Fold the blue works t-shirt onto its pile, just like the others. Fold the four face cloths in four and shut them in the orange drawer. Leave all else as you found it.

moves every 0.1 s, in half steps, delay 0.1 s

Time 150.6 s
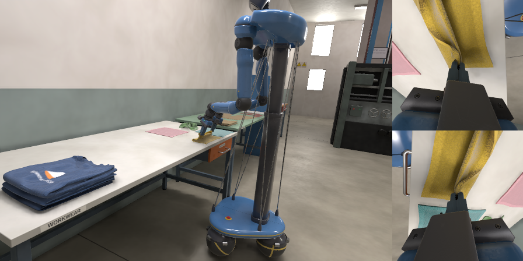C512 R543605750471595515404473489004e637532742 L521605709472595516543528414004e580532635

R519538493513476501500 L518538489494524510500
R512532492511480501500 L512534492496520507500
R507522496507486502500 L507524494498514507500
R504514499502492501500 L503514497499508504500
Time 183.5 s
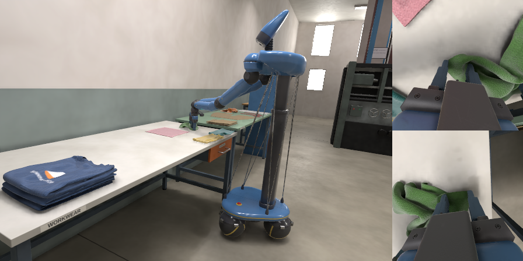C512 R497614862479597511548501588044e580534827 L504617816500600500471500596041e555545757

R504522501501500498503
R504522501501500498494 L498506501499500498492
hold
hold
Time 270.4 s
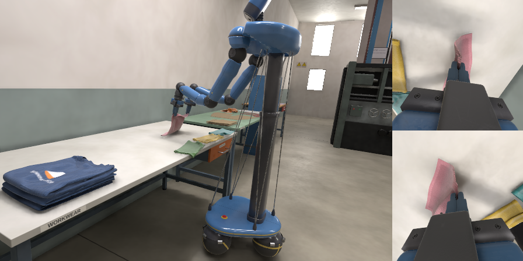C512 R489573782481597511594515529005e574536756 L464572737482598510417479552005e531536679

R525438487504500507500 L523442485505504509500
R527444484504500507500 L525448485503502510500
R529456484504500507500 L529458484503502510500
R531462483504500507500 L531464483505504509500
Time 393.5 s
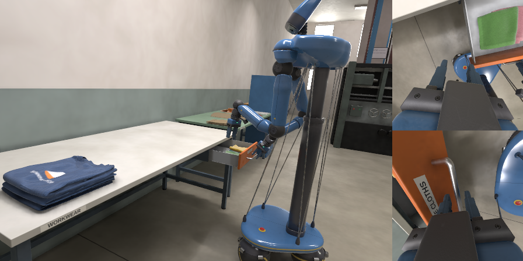C512 R629644717452584526574554460032e722555729 L570597670488599507580506560046e630567614

R488520508
R493512504
hold
hold
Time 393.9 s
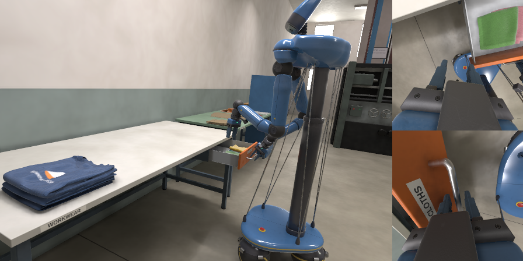C512 R627648719452584526574554460032e720557724 L570597670488599507580506560046e630567614

R500498500500500500468
hold
hold
hold
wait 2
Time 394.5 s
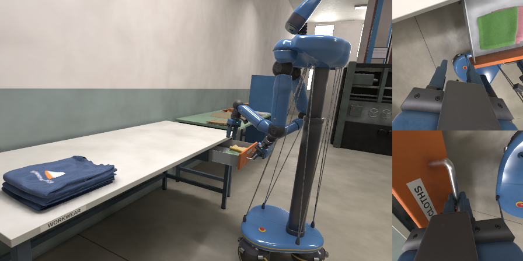C512 R627648719452584526574554460012e720557724 L570597670488599507580506560046e630567614

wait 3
R498500501
R494500502
R490500503501500502500
R487500506
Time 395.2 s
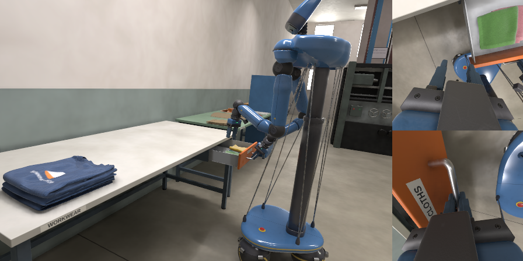C512 R626648719452584526574554461012e720557723 L570597670488599507580506560046e630567614

R484500509 L498500501
R480500510501502504500
R478498510504502505500
R473498514
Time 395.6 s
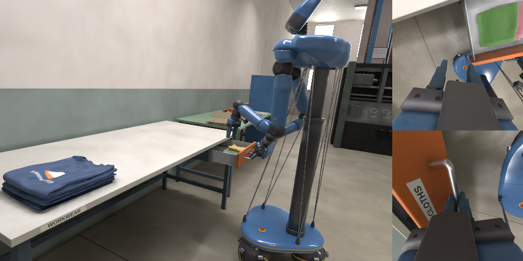C512 R623648720451583526573555461012e719558720 L570597670488599507580506560046e630567614

R469498515501500504500
R465498518502500506500
R464498518
R462498519504502505500
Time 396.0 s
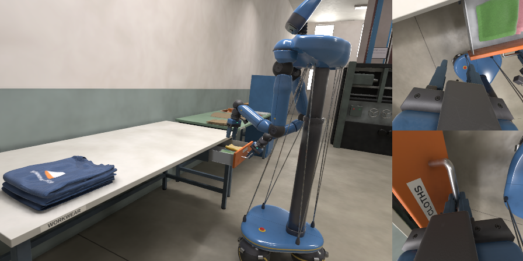C512 R617648724449582527572558462012e716559715 L570597670488599507580506560046e630567614

R460498519504502507500
R456498522
R454498523504500505500
R452498523504500505500
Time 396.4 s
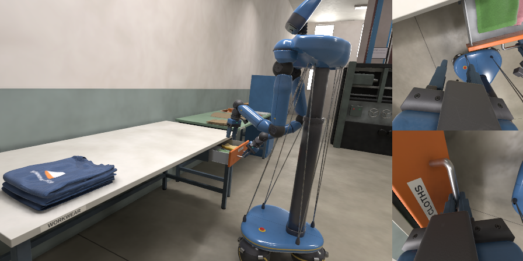C512 R609647728447580528571560462012e711562711 L570597670488599507580506560046e630567614

R452498523502500506500
R451498524502500506500
R451498524504502505500
R451498524504502505500
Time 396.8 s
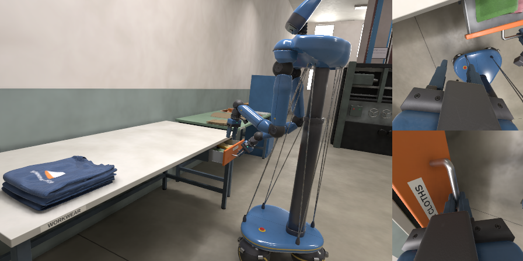C512 R599647734445578530569563463012e703564708 L570597670488599507580506560046e630567614

R452498523504500505500
R454498523502500506500
R456498520502500506500
R458498520504500505500
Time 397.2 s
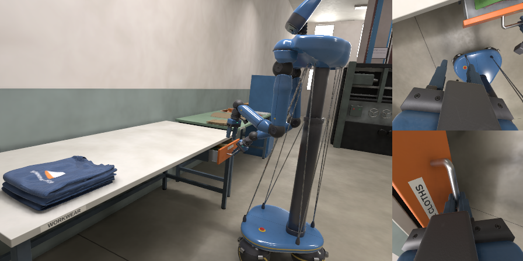C512 R589647739443576531567565464012e694566708 L570597670488599507580506560046e630567614

R460498519504500505500
R463498516502500506500
R465498516502500506500
R469498515502500506500
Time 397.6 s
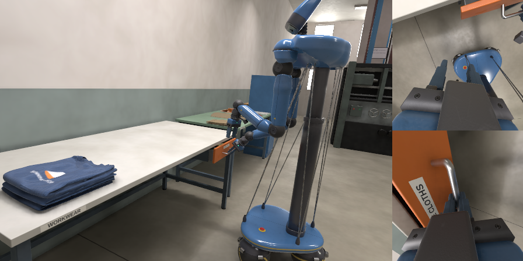C512 R581647743441574532565567465012e686567709 L570597670488599507580506560046e630567614

R470498512
R474498511503500503500
R477498508
R483498507
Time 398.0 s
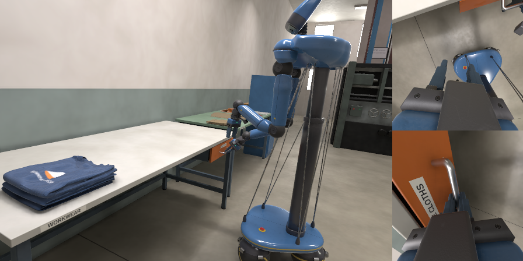C512 R575647747439572533564569466012e680567711 L570597670488599507580506560046e630567614

R486498504
R490498503
R492498502
hold
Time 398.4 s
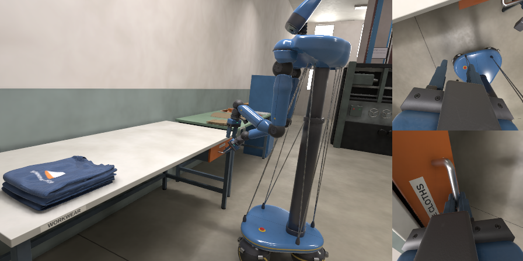C512 R573647748439572533564569466012e678567711 L570597670488599507580506560046e630567614

R492498500
hold
hold
hold
R496498499501500502520
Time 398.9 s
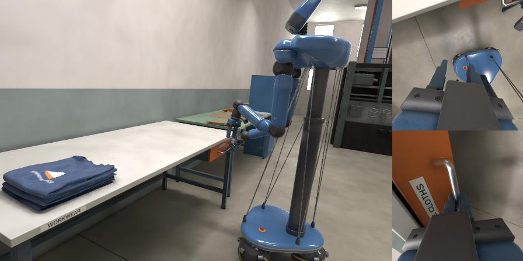C512 R573647748439572533564569466012e678567711 L570597670488599507580506560046e630567614

R498498499
hold
R499496498
R512490492
R522476488
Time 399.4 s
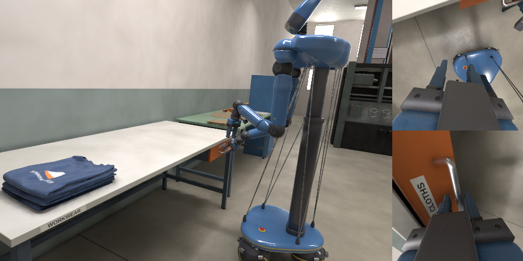C512 R573647747439572533563570466032e678567711 L570597670488599507580506560046e630567614

R535462482
R544450478
R551442474
R553438473500500500528
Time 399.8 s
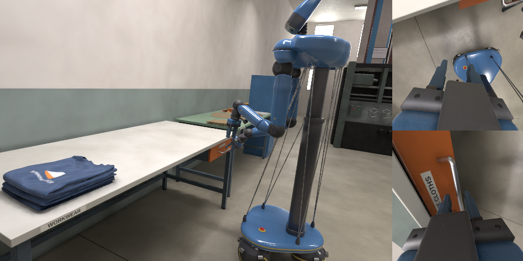C512 R580639744439572533563570466032e688567709 L570597670488599507580506560046e630567614

R549434474
R544432478500500500540
R533440483500500500540
R523452487500500500540
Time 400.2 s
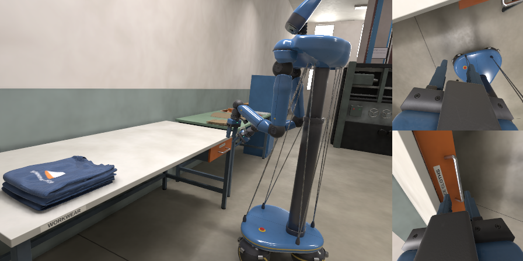C512 R590624738439572533563570466033e704564707 L570597670488599507580506560046e630567614

R512472492500500500533 L500500500
hold
hold
hold
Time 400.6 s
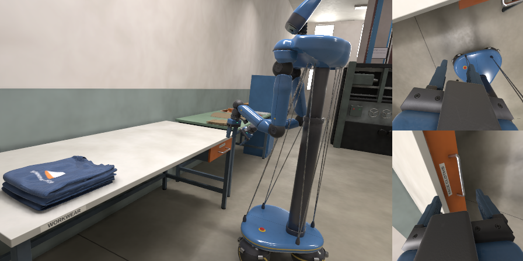C512 R594618736439572533563570466080e708563707 L570597670488599507580506560046e630567614

hold
hold
hold
hold
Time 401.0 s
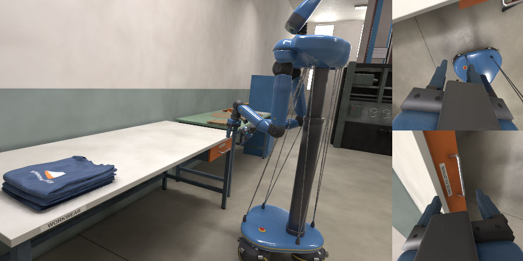C512 R594618736439572533563570466080e708563707 L570597670488599507580506560046e630567614

hold
hold
hold
hold
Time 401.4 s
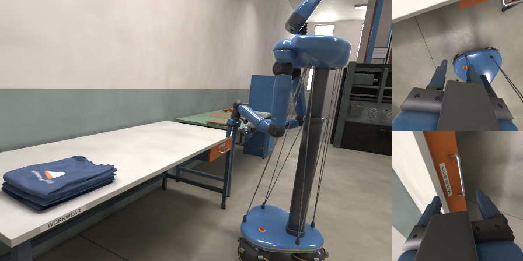C512 R594618736439572533563570466080e708563707 L570597670488599507580506560046e630567614

done
